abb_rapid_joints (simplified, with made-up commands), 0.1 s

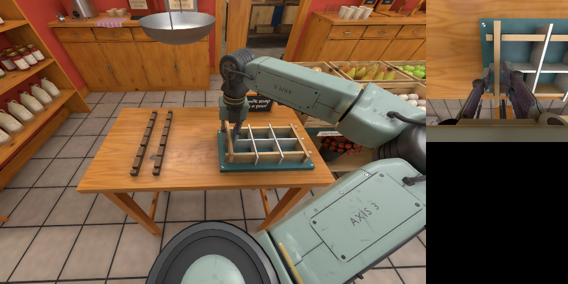R joints 71 110 -79 117 -67 91 46, 633 -60 85, 0 0 -100, 3 -100 0, 25. Torso joints 617. Base. Head 0 48. Camera 235 0 495, 67 0 -74, 0 -100 0
MoveAbsJ [70.9,109.7,-78.8,117.0,-67.3,90.5,46.4], v10, fine, tool0;
g_MoveTo 25.2;
Set_torso [617.1];
Set_base [0.0,0.0,0.0];
Set_head [0.0,48.0];

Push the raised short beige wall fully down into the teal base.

MoveAbsJ [71.0,110.4,-77.6,116.3,-66.2,91.4,46.1], v60, fine, tool0;
